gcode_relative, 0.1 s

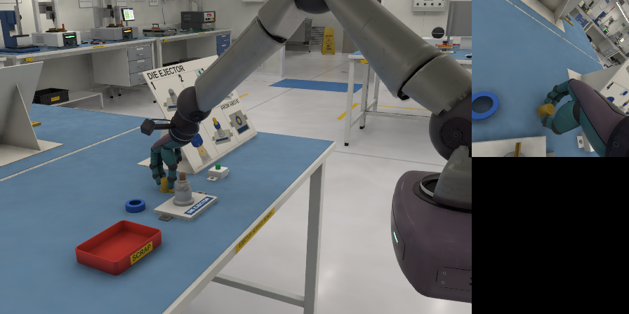R 659 -261 26, 0 0 -100, 81 -59 0, 23, tips 15 27 124, 24 65 125, 6 66 125, -10 43 56, -22 41 51. Base. Camera 232 711 444, 24 -92 -32, -97 -25 -1

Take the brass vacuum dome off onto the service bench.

G91 G1 X-0.3 Y-0.2 Z10.3 A0.0 B0.0 C0.0 S30.3
M100 (index) -0.1 1.1 0.0
M100 (ring) 0.1 -0.6 1.1
